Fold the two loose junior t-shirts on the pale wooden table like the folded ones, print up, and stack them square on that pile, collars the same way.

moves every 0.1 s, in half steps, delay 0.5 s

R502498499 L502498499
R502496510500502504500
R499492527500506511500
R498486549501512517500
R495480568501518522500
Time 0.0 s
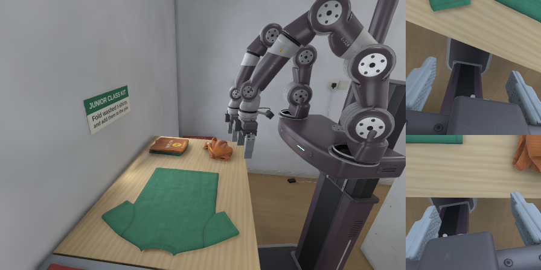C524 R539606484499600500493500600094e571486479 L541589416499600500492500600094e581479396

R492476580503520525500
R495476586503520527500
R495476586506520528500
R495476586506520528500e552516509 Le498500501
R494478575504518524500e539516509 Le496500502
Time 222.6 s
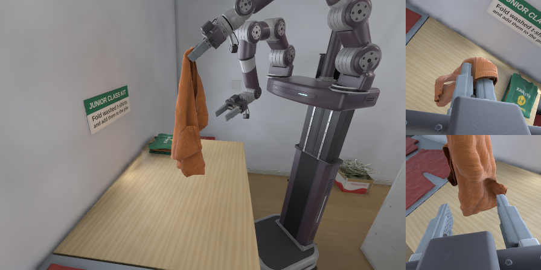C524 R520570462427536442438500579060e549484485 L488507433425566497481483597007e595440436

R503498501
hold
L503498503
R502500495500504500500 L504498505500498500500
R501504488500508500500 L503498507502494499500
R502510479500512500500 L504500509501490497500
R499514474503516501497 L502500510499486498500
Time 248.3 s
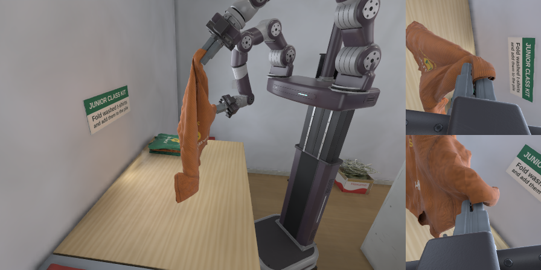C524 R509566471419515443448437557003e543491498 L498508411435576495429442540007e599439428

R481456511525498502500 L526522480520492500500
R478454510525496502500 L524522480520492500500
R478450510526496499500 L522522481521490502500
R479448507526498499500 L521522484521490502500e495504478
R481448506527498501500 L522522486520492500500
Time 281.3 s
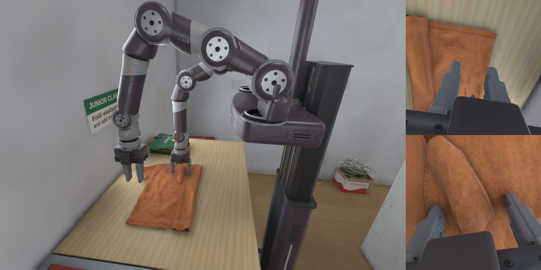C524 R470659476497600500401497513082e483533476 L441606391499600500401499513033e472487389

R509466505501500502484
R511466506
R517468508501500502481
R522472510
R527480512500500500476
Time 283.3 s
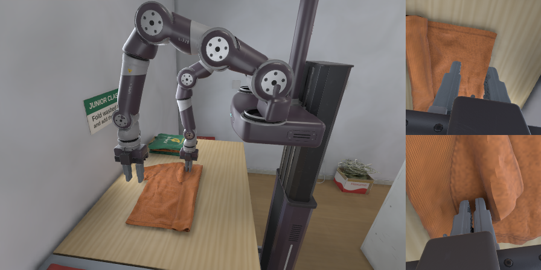C524 R481658481494600501401494512008e484531481 L441606391499600500401499513033e472487389

hold
R500502500
R496502500
R494500501500500500508
R492500501
R492502501500500500509
R492502501
R492500501500500500509
R490500502
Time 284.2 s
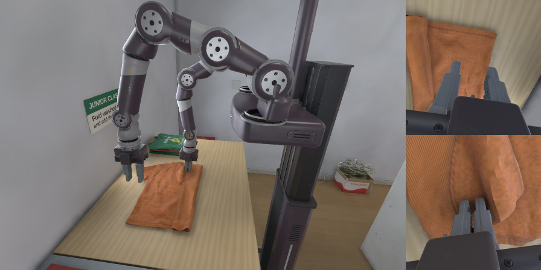C524 R480658481494600501401494512008e484532480 L441606391499600500401499513033e472487389

R490502502501500502509
R490502502
R491500500500500500510
R489500500
R492500501500500500509
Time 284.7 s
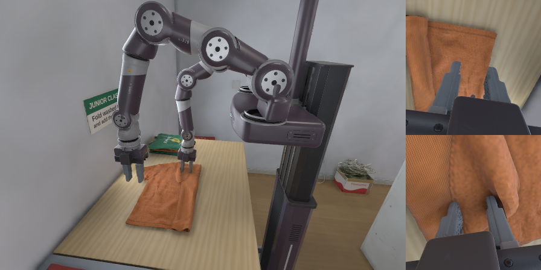C524 R478659481495600501401494512034e484532481 L441606391499600500401499513033e472487389

R490500502
R490500502500500500509
R490500502
R492500501501500502510
hold
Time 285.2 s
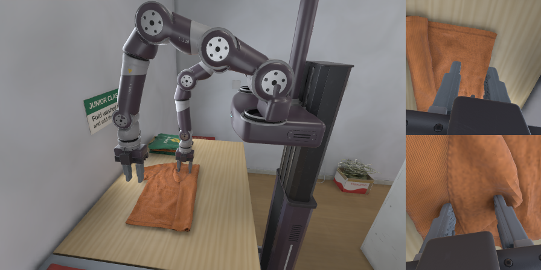C524 R475659481494600501401494512053e484533481 L441606391499600500401499513033e472487389

hold
R500502500
hold
R500500500500500500497
R500500500500500500496
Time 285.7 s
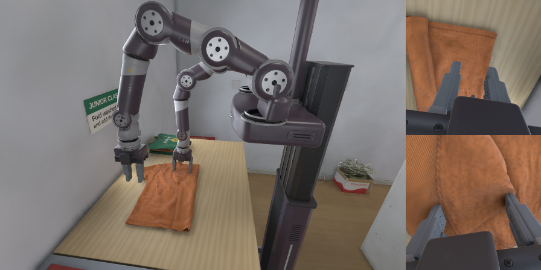C524 R472659482494600501401494512081e483533481 L441606391499600500401499513033e472487389

L502498499
R503500501499500503503
hold
hold
hold
R503482501500500500497
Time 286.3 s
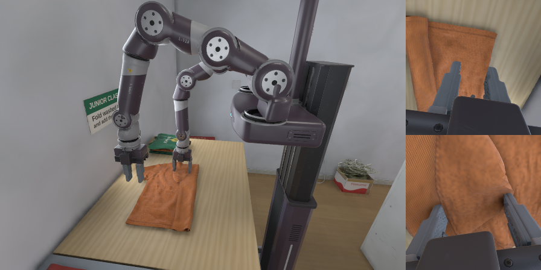C524 R472659482495600501401495512077e483533481 L441606391499600500401499513033e472487389

R502464499500500500490
R497444497
R492428497500500500490
R480426494501500497500
R470434492e479438492 Le500502500
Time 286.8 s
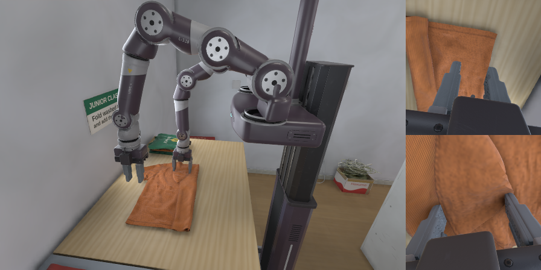C524 R472659482494600501401494512080e483533481 L441606391499600500401499513033e472487389

R478458495e478462495 Le500502500
Re488486499
R500498500499500498500
hold
Re491500500
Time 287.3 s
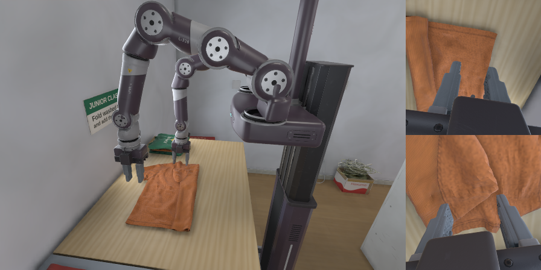C524 R469644481494600501401494512060e482518481 L441606391499600500401500513033e472487389

R500494500500500500491
R493482499
R486474493
R484472494
R483472497501500497500
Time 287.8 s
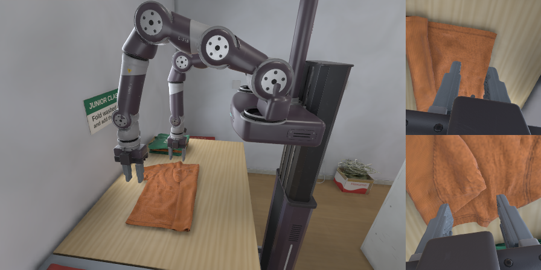C524 R466639480496600501401496512060e479513480 L441606391500600500401500513033e472486389

R479462496501500497495
R469446494501500497500
R462436493501500497496
R459432492
R457432493499500498496
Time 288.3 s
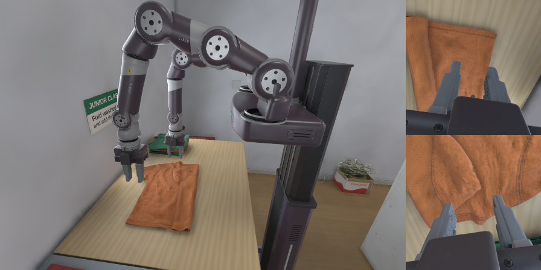C524 R463635479496600500401496512051e479509479 L441606391499600500401500513033e472486389

R455434492499500498500
R459442492
R469454494501500497500
R481472497
R496488500
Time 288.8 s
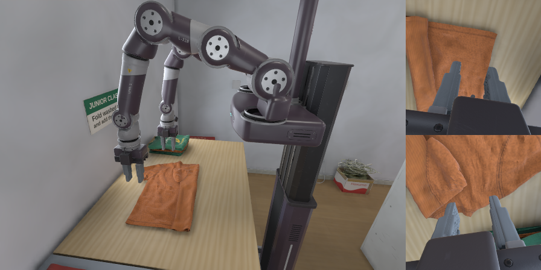C524 R454620478498600501401498512042e480498478 L441606391499600500401500513033e472486389

R503496501498500501497
R503498501
R503500501500500500500
hold
R502498499
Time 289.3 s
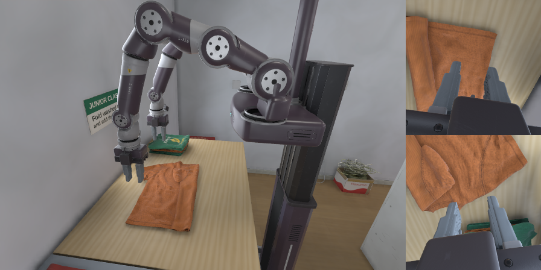C524 R445607476500600501401500512038e482491477 L441606391499600500401500513033e472486389

hold
hold
hold
B504499501
B514497505
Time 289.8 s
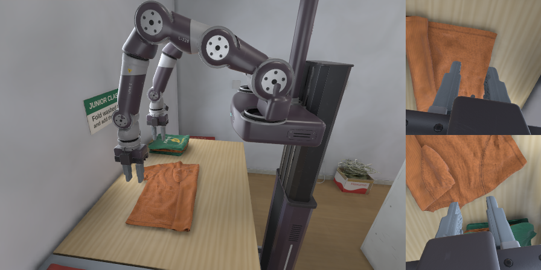C524 R445607476500600500401500512035e482491477 L441606391499600500401499513033e472486389

B526494509
B534492511
B533493511
B522495508
L508496499
hold
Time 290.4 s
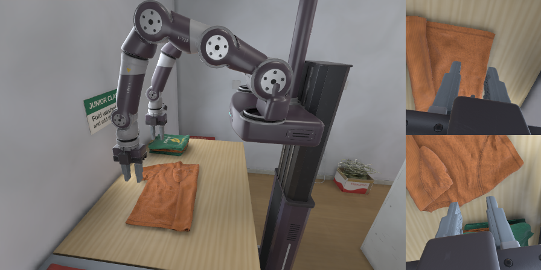C524 R442606476499600500401499511035e480491477 L439606391499600500401499512033e469487389

hold
hold
hold
hold
hold
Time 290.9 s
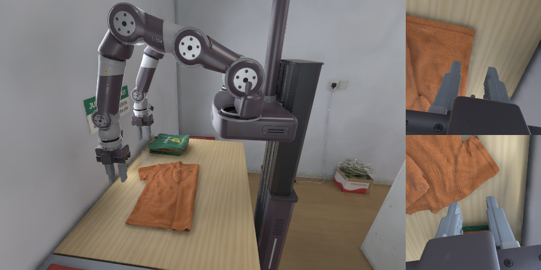C524 R427608478500600500400500509035e466491479 L427607393500600500400500509033e458486391

hold
hold
hold
R503500501 L502500499
R498512501e498516501 L498512501e498516501
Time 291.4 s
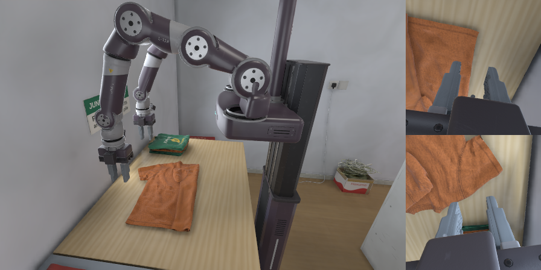C524 R428607477500600500400500509035e466491479 L428607392500600500400500509033e459487391

R498526501e498530501 L499526503e498530501
R501540502e498542501 L501538502e498542501
R503548501e496550500 L503548501e496550500
R504542500e497544499 L504542498e497544499
R502532499e500538500 L504532500e500536500
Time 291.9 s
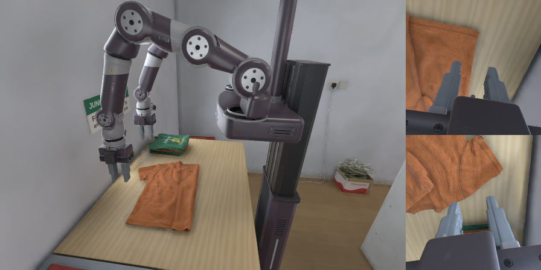C524 R429607477499600500400499508035e466491479 L429607392499600500400499509033e459487391

R502534499e500540500 L501534502e500538500
R503536501e500542500 L503538501e498542501
R503540501e500544500 L500538500e500542500
R503542501e500546500 L502540499e500546500
R503544501e498548501 L503544501e500548500
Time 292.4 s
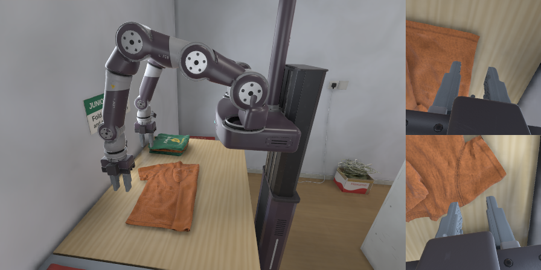C524 R428618477500600500400500509035e466501479 L428618392500600500400500509033e458497391

R502536499e500542500 L503538501e500542500
R502526499e503532501 L503526501e503532501
hold
R503500501
hold
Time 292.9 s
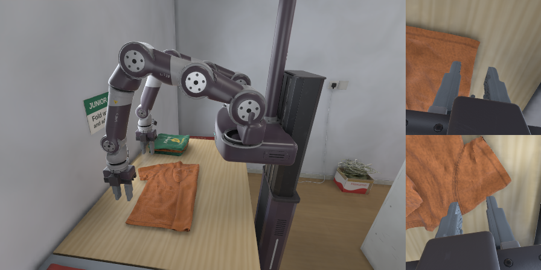C524 R428629477500600500400500508035e466512479 L428629392500600500400500509033e458508391

hold
hold
R495506498 L503506501
R489512496 L503514503
R482520495 L507522506500498500500
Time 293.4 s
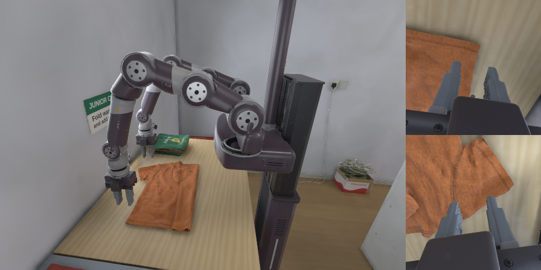C524 R428634477500600500400500509035e466518479 L429634392499600500400499509033e459514391

R478528495500498500500 L508528507
R477534493 L510534507500498500500
R478534495 L510536507
R482536495499498503500 L508536507500498500500
R485538496 L507536506
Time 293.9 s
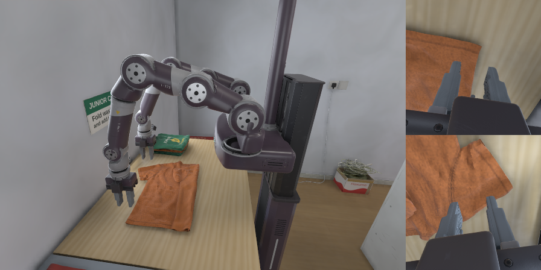C524 R427636476500600500400500509035e466520479 L429636392500600500400500509033e458515391

R488538497500498500500 L506538504500498500500
R490538498 L506540504
R495540498 L503540503
R497540499 L505540502
R498532501 L505532502
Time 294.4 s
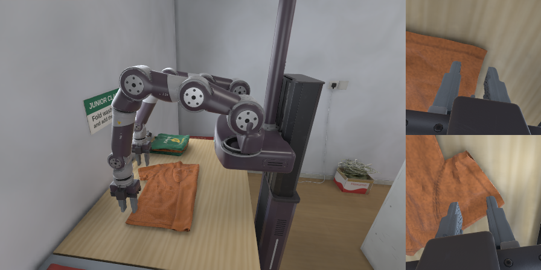C524 R420646475500600500400500507035e463532478 L430646394500600500400500507033e456523393

R500522500 L503522501
R502510499 L503510501
hold
hold
R503498501
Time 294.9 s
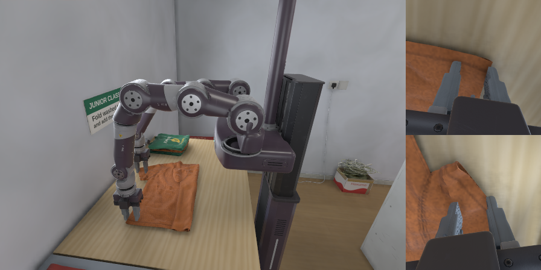C524 R418657474501600500400501506035e462545477 L431657395501600500400501506033e454533393

R503500501 L500500500
R503502501 L500502500
R501504502 L502502499
R503504501 L503502501
R503504501 L503504501
R503506501
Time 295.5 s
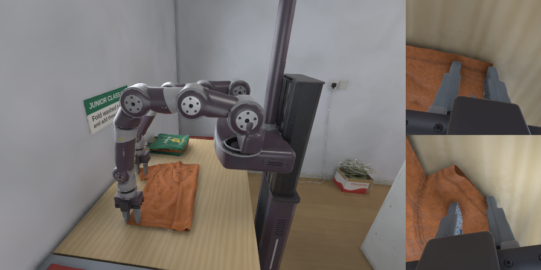C524 R418659474500600500400500506035e462548477 L431659395500600500400500506033e453536393

R504504500 L504502500
R508504499500500500495 L506504499500500500496
R511504500 L509502500
R511504500500500500490 L511502500500500500495
R511504500 L511504500
